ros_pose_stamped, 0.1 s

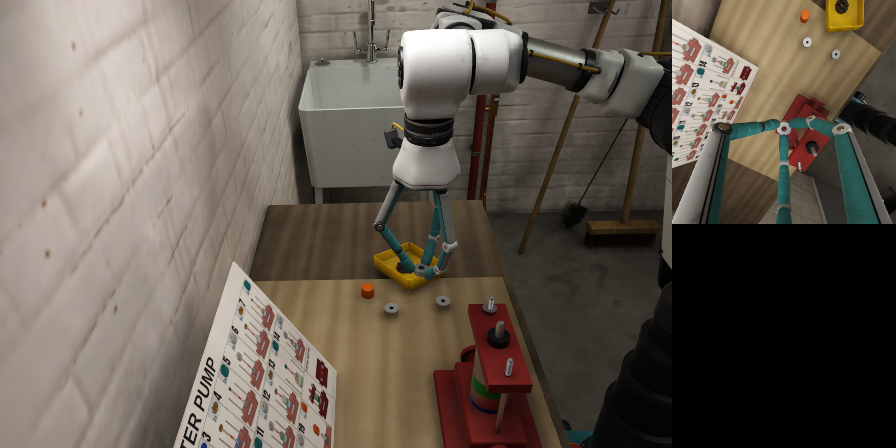R 494 120 304, 0 0 -100, -100 -2 0, 17, tips 0 -14 199, 13 8 199, -14 8 199. Camera 560 731 788, 7 -83 -56, -100 -5 -5
pose: {position: {x: 0.4937, y: 0.1201, z: 0.3039}, orientation: {x: -0.713, y: 0.701, z: -0.003, w: 0.000}}
gripper: {position: 0.0170}
thumb: {thumb_x: 0.0000, thumb_y: -0.0140, thumb_z: 0.1988}
index: {index_x: 0.0130, index_y: 0.0077, index_z: 0.1994}
middle: {middle_x: -0.0136, middle_y: 0.0078, middle_z: 0.1988}

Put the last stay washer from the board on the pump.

pose: {position: {x: 0.4454, y: 0.1660, z: 0.2999}, orientation: {x: -0.713, y: 0.701, z: 0.000, w: -0.001}}
gripper: {position: 0.0024}
thumb: {thumb_x: 0.0000, thumb_y: -0.0084, thumb_z: 0.1974}
index: {index_x: 0.0059, index_y: 0.0021, index_z: 0.1969}
middle: {middle_x: -0.0064, middle_y: 0.0037, middle_z: 0.1962}
